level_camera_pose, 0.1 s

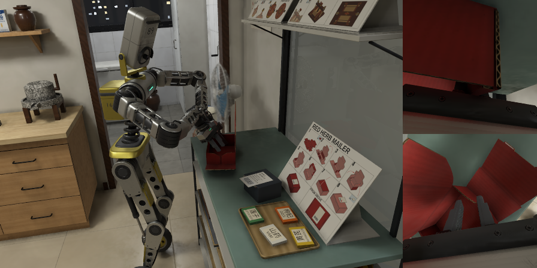R 54 645 1354, 54 84 -2, -57 35 -74, 27. L 96 726 1584, 60 80 -4, 9 -1 100, 9. Base. Camera 754, -2 39 92, 100 6 0
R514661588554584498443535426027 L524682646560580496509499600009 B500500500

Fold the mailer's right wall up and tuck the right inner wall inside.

R510657582547588501419543460022 L524682646561579497508498600000
